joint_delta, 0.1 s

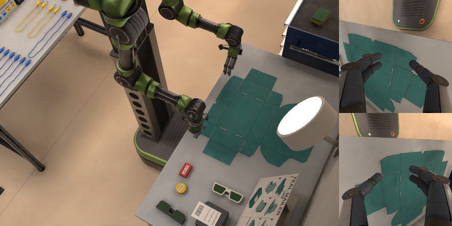R joints 1 -19 102 -12 -82 -90, 327 -182 94, 0 47 -88, 0 88 47, 60, tips 0 -39 146, 12 38 147, -12 38 147. L joints 1 -19 102 -12 -82 -89, 328 183 93, 0 -47 -88, 0 88 -47, 59, tips 0 39 146, 12 -38 147, -12 -38 147. Torso joints 831. Base. Camera 774 -971 1832, -31 39 -86, 89 44 -12

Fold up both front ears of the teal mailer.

R503499501501501497499t500500499i500500500m500500500 L497498502499500503501t500501500i500500500m500500500 B518527473
